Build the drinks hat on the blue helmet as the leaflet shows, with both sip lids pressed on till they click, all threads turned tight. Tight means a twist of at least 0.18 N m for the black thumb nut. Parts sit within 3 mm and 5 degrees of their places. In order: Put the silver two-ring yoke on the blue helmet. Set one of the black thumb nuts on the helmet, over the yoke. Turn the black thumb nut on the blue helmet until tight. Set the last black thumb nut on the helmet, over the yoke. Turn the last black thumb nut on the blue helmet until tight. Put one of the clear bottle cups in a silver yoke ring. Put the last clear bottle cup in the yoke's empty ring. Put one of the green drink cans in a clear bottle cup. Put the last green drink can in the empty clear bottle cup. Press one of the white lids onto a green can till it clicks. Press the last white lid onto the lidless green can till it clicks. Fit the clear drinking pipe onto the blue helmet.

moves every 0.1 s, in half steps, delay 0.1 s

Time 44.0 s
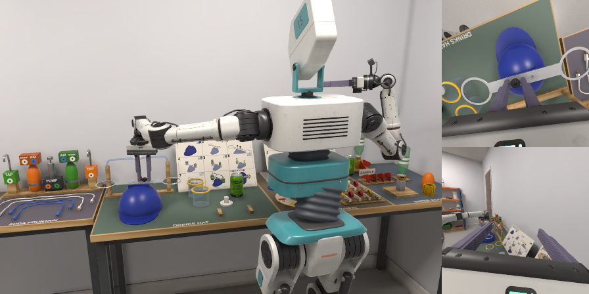C515 R610536655406507534535507593128e684605623 L408640633499600500400499500033e443572565

L500498500500500500500
hold
L500500500
L500502500500500500467
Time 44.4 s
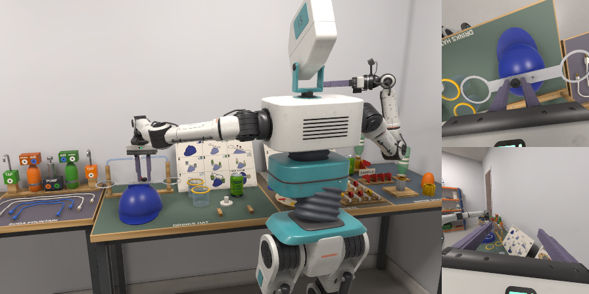C515 R610536655406507534535507593128e684605623 L408640633500600500400500498033e443572566

hold
hold
hold
hold
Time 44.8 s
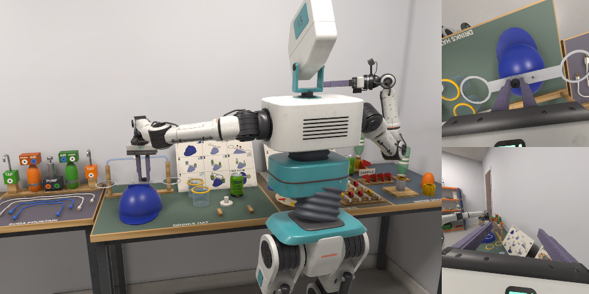C515 R610536655406507534535507593128e684605622 L408640633500600500400500498024e443573566

hold
L500500500500508500500
L500500500500548500500
L500500500500590500500
L500500500500608500500
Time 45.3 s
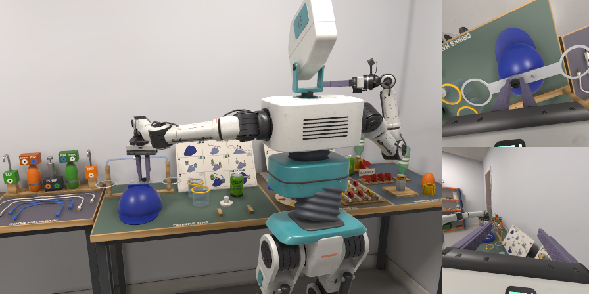C515 R610536655406507534535508593128e684605622 L408640633500600500401500513024e443572566

L500500500500612500500
L500500500500614500500
L502500499500614500500
L502500499500612500500
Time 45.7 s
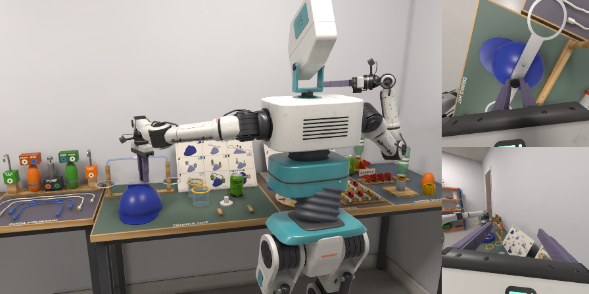C515 R610536655406507534535508593128e684605622 L408640633500600500443500583024e443572566

L502500499500612500500
L500500500500614500500
L500500500500614500500
L500500500500612500500
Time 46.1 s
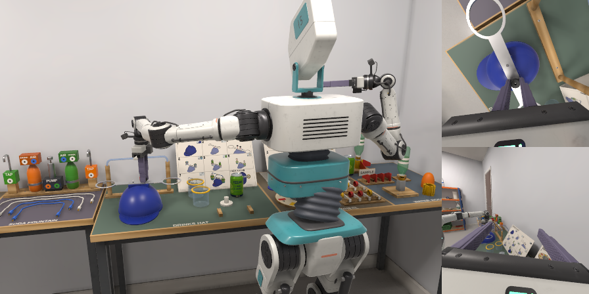C515 R610536655406507534535508593128e684605622 L408640633500600500525500597024e443572566

L500500500500612500500
L500500500500614500500
L500500500500614500500
L500500500500612500500
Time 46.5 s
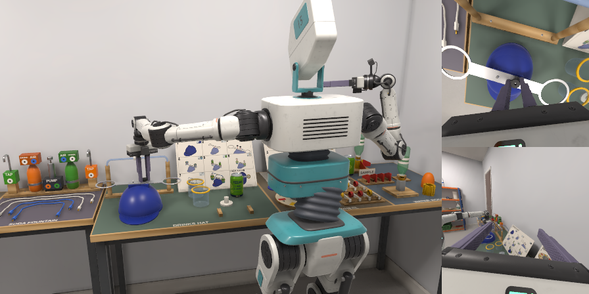C515 R610536655406507534535508593128e684605622 L408640633500600500590500545024e443572566

L500500500500612500500
L500500500500612500500
L500500500500614500500
L500500500500614500500
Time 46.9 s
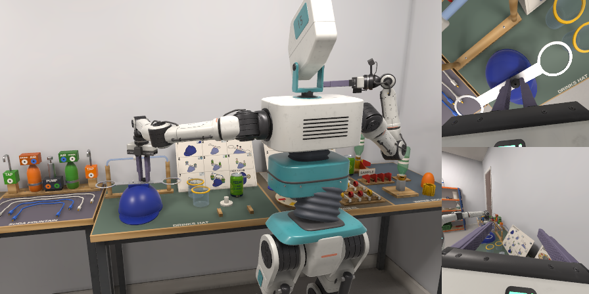C515 R610536655406507534535508593128e684605622 L408640633500600500593500462024e443572566

L500500500500612500500
L500500500500612500500
L500500500500614500500e499488498
L500500500500614500500
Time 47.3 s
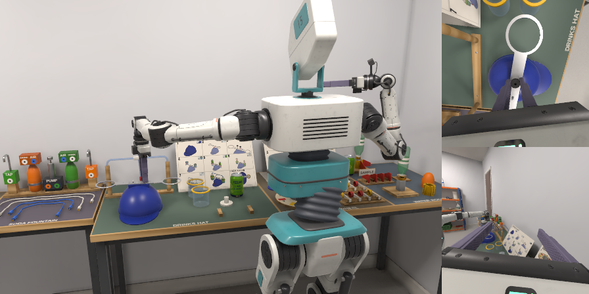C515 R610536655406507534535508593128e684605623 L408640633500600500532500405024e443571566

L500500500500612500500
L500500500500612500500
L500500500500606500510
L500500500500566500509
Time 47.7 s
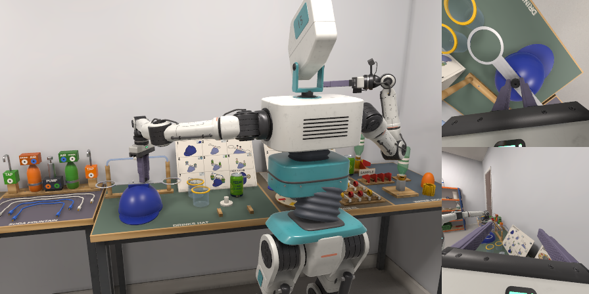C515 R610536655406507534535507593128e684605622 L408640633500600500450500413024e442570566

hold
L500500500500504500500
hold
hold
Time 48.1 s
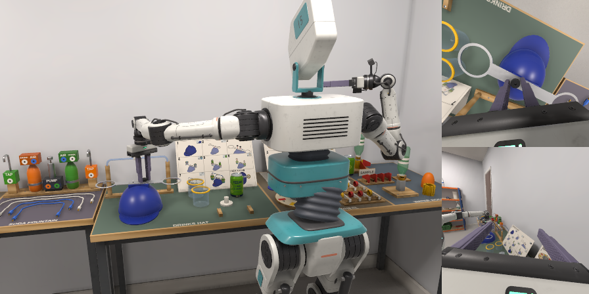C515 R610536655406507534535508593128e684605622 L408640633500600500427500432033e442570566

L500500500500490500500
L500500500500452500500
L500500500500410500500
L500500500500392500500
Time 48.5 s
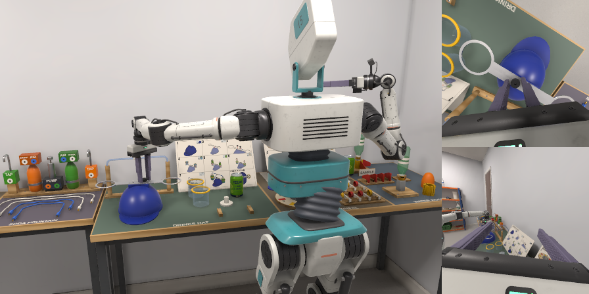C515 R610536655406507534535508593128e684605622 L408640633500600500438500422033e442570566

L500500500500388500500
L500500500500386500500
L500500500500386500500
L500500500500388500500
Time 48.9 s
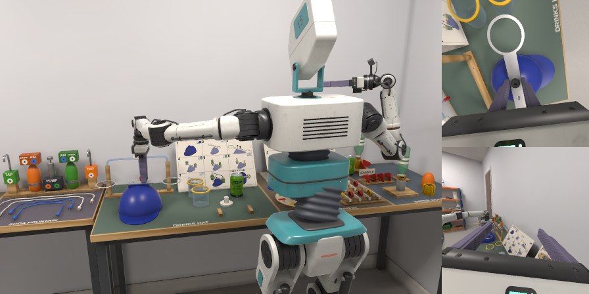C515 R610536655406507534535508593128e684605622 L408640633500600500517500401033e442571566

L500500500500388500500
L500500500500388500500
L500500500500386500500
L500500500500386500500
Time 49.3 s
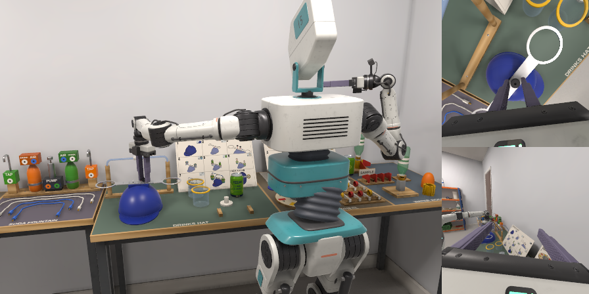C515 R610536655406507534535508593128e684605622 L408640633500600500585500448033e443571566

L500500500500388500500
L500500500500388500500
L500500500500388500500
L500500500500388500500
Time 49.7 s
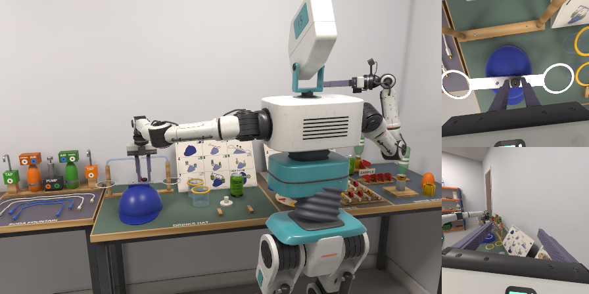C515 R610536655406507534535507593128e684605622 L408640633500600500595500530033e443572566

L500500500500386500500
L500500500500386500500
L500500500498388501500
L500500500498388501500e500494500
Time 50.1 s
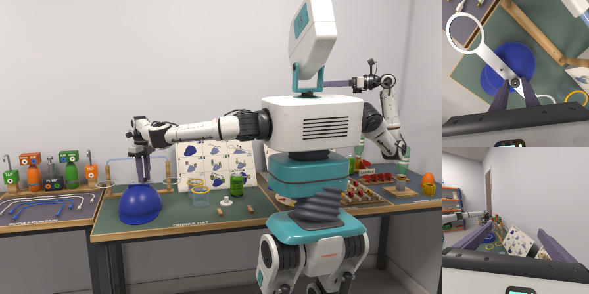C515 R610536655406507534535508593128e684605622 L408640633501600500540499592033e443572566

L500500500500388500500
L500500500500388500500
L500500500500386500500
L500500500500386500500
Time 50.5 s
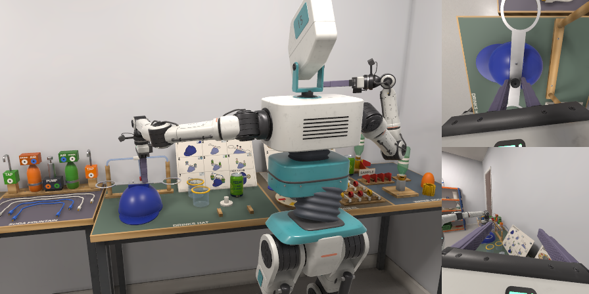C515 R610536655406507534535507593128e684605622 L408640633500600500457500590033e443572566

L499500498500388500500
L499500498500388500500
L500500500500394500500
L501500502500434500500
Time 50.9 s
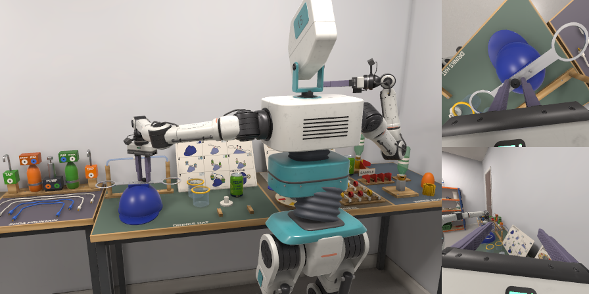C515 R610536655406507534535508593128e684605622 L408640632500600500404500527033e443572566

L501500502500478500500
hold
hold
L500500500500500500467
hold
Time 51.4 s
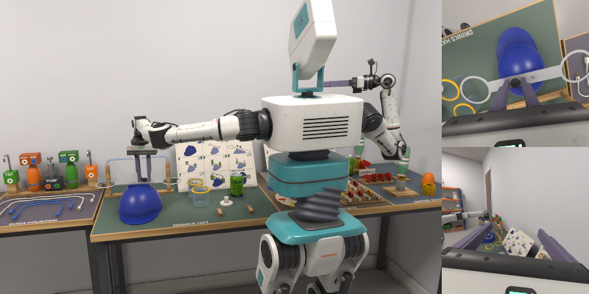C515 R610536655406507534535508593128e684605622 L408640633500600500400500498033e443573566

hold
hold
hold
hold
L500500500500526500500
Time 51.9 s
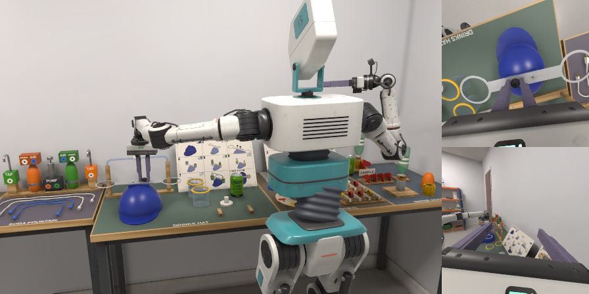C515 R610536655406507534535507593128e684605622 L408640633500600500400500498024e443573566

L500500500500572500500
L500500500500602500500
L500500500500610500500
L500500500500612500500
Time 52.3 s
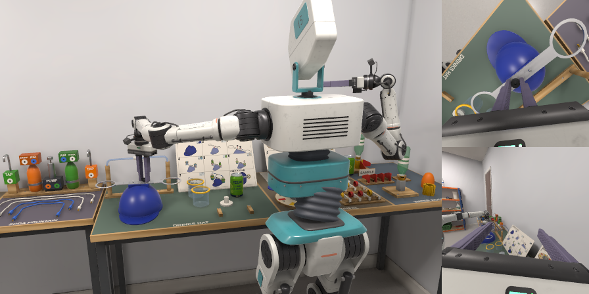C515 R610536655406507534535507593128e684605622 L408640633500600500414500552024e443573566

L500500500500614500500
L500500500500614500500
L500500500500612500500
L500500500500612500500
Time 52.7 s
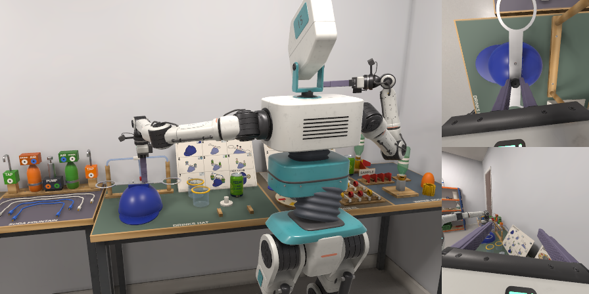C515 R610536655406507534535507593128e684605622 L408640633500600500483500599024e443572566

L500500500500612500500
L500500500500614500500
L500500500500614500500
L500500500500612500500
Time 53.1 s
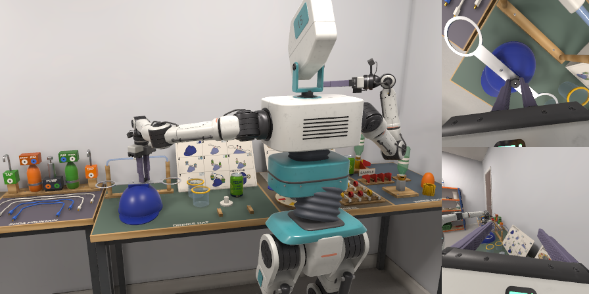C515 R610536655406507534535508593128e684605622 L408640633500600500563500578024e443572566

L500500500500612500500
L500500500500614500500
L500500500500614500500
L500500500500612500500
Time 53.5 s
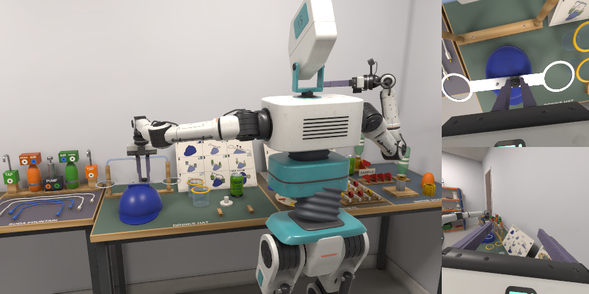C515 R610536655406507534535508593128e684605622 L408640633500600500600500504024e443572566

L500500500500612500500
L500500500500614500500
L500500500500614500500e499490498
L500500500500612500500
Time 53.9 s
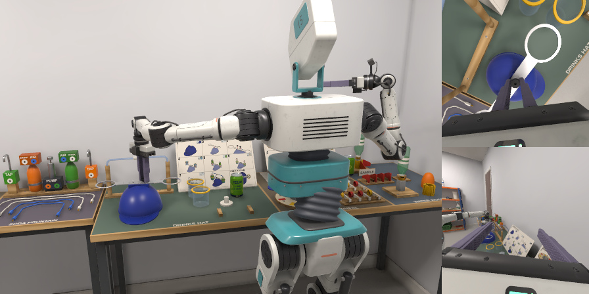C515 R610536655406507534535507593128e684605622 L408641633500600500568500427024e443572566

L500500500500612500500
L500500500500614500500
L500500500500614500500
L500500500500612500500
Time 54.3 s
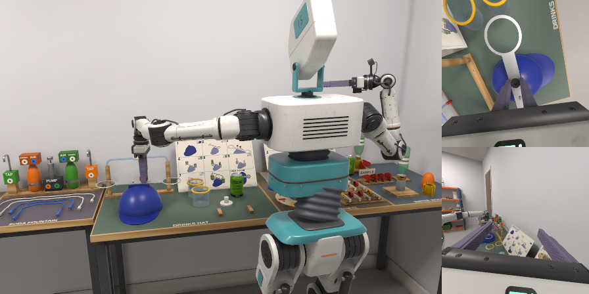C515 R610536655406507534535508593128e684605622 L408641633500600500490500401024e442570566

L500500500500612500500
L500500500500588500510
L500500500500542500509
hold
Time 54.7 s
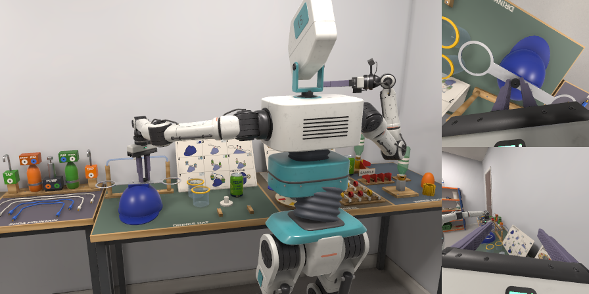C515 R610536655406507534535508593128e684605622 L408641633500600500428500431024e442570566

hold
L500500500500500500500
hold
hold
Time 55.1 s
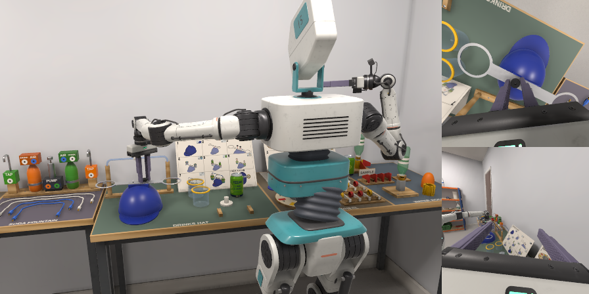C515 R610536655406507534535508593128e684605622 L408641633500600500427500432033e442570566

hold
L500500500500474500500
L500500500500428500500
L500500500500398500500
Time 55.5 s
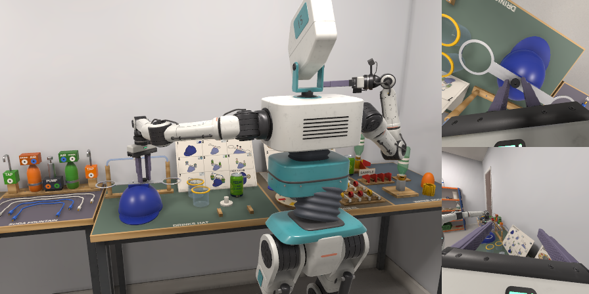C515 R610536655406507534535507593128e684605622 L408641633500600500438500421033e442570566

L500500500500390500500
L500500500500388500500
L500500500500386500500
L500500500500386500500
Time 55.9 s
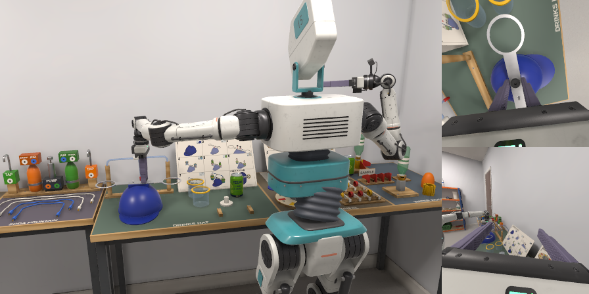C515 R610536655406507534535508593128e684605622 L408641633500600500517500401033e443571566

L500500500500388500500
L500500500500388500500
L500500500500388500500
L500500500500388500500
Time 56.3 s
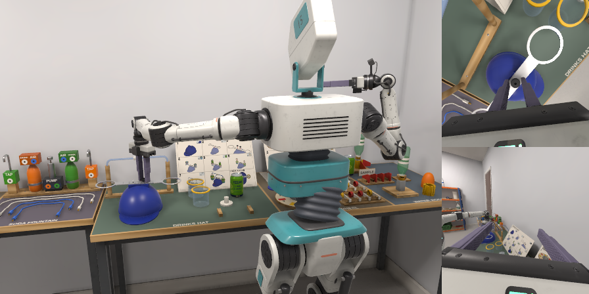C515 R610536655406507534535508593128e684605622 L408641633500600500585500448033e443571566

L502500499500386500500
L502500499500386500500
L500500500501388502500e498496497
L498500501500388500500
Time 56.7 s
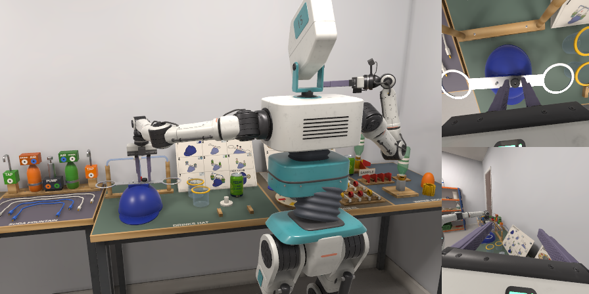C515 R610536655406507534535508593128e684605622 L408641632500600500595500530033e443572566

L500500500500388500500
L500500500500388500500
L500500500500386500500
L500500500500386500500
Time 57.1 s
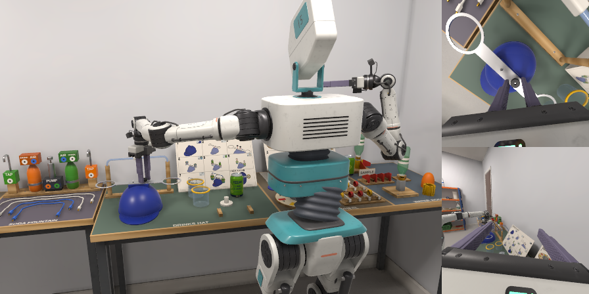C515 R610536655406507534535508593128e684605622 L408640633500600500540500592033e443572566

L500500500500388500500
L500500500500388500500
L500500500500386500500
L500500500500386500500
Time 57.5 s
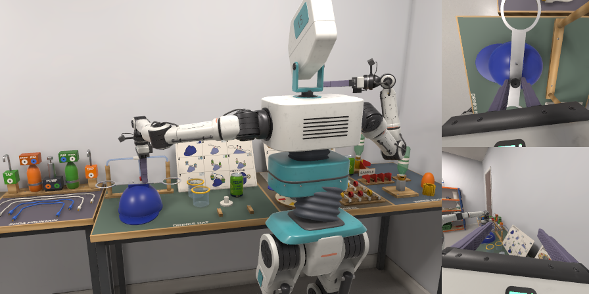C515 R610536655406507534535508593128e684605622 L408641633500600501457499590033e443572566

L500500500499388498500
L500500500499388498500
L500500500500388500500e499498498
L500502500500412500500
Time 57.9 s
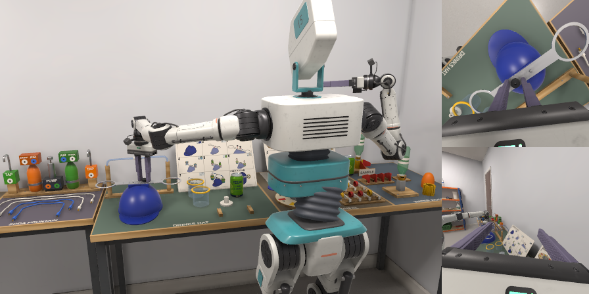C515 R610536655406507534535507593128e684605622 L408641633500600500404500527033e443573566

L500500500500458500500
hold
hold
L500500500500500500500
hold
L500500500
L500500500500500500467
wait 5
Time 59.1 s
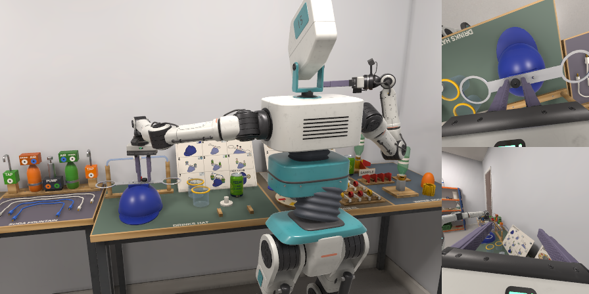C515 R610536655406507534535508593128e684605622 L408641633500600500400500498033e443573566

hold
hold
hold
hold
L500500500500526500500
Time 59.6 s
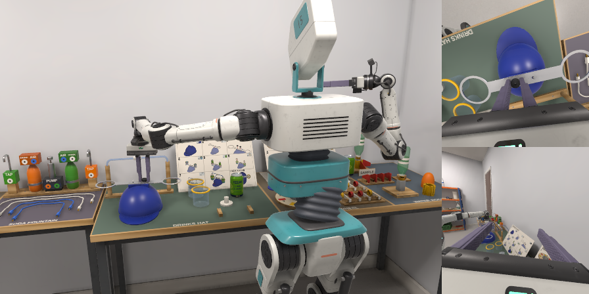C515 R610536655406507534535508593128e684605622 L408641633500600500400500498024e443573566

L500500500500572500500
L500500500500602500500
L500500500500610500500
L500500500500612500500
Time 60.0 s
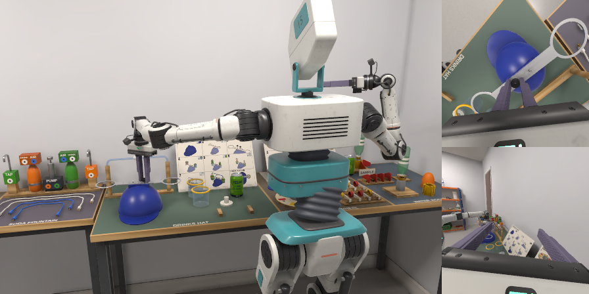C515 R610536655406507534535508593128e684605622 L408641633500600500414500552024e443573566

L500500500500614500500
L500500500500614500500
L500500500500612500500
L500500500500612500500
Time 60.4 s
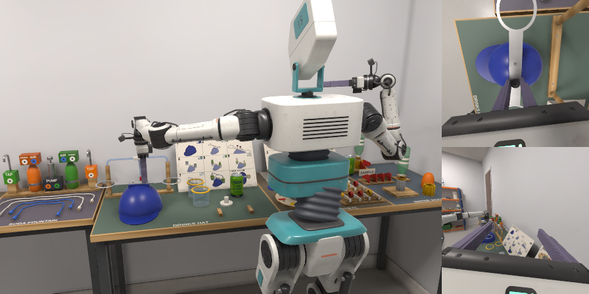C515 R610536655406507534535508593128e684605622 L408641633500600500483500598024e443573566

L500500500500614500500
L500500500500614500500
L500500500500612500500
L500500500500612500500
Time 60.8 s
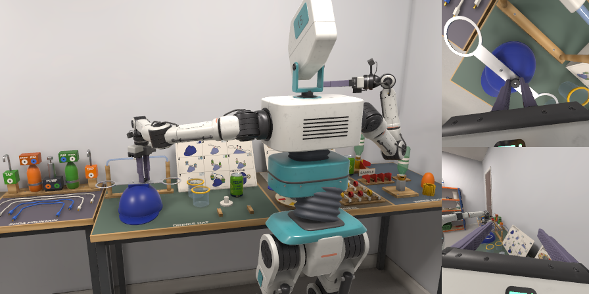C515 R610536655406507534535508593128e684605622 L408641633500600500563500578024e443572566

L500500500500614500500
L500500500500614500500
L500500500500612500500
L500500500500612500500
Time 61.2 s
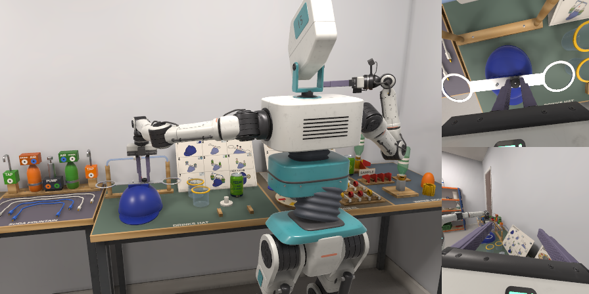C515 R610536655406507534535507593128e684605622 L408641633500600500600500504024e443572566

L500500500500614500500
L500500500500614500500e499490498
L500500500500612500500
L500500500500612500500
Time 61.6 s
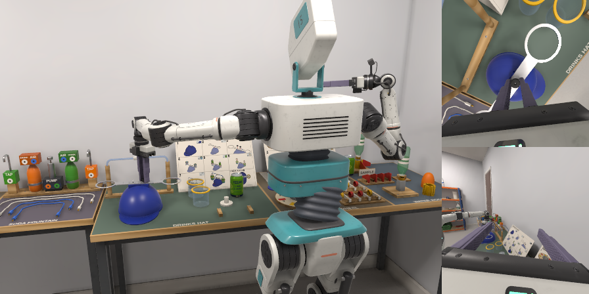C515 R610536655406507534535508593128e684605622 L408641633500600500568500427024e443571566

L500500500500612500500
L500500500500614500500
L500500500500614500500
L500500500500612500500
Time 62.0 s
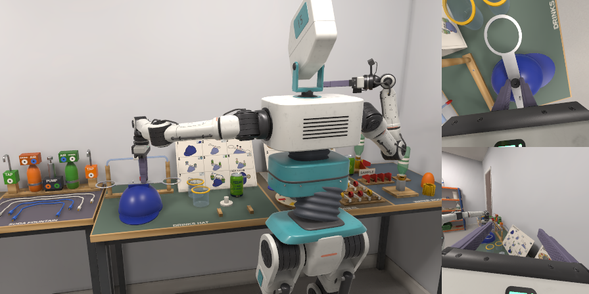C515 R610536655406507534535508593128e684605622 L408641633500600500490500401024e442571566

L500500500500612500500
L500500500500588500510
L500500500500542500509
hold
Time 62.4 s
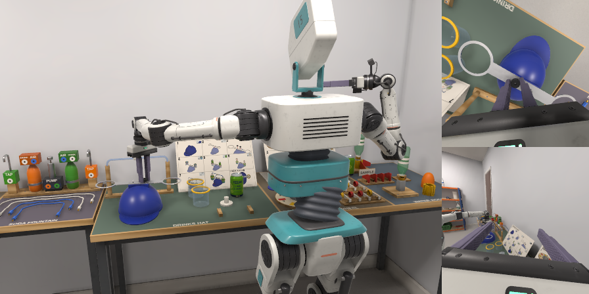C515 R610536655406507534535508593128e684605622 L408641633500600500428500431024e442570566

hold
L500500500500500500500
hold
L500500500500474500500
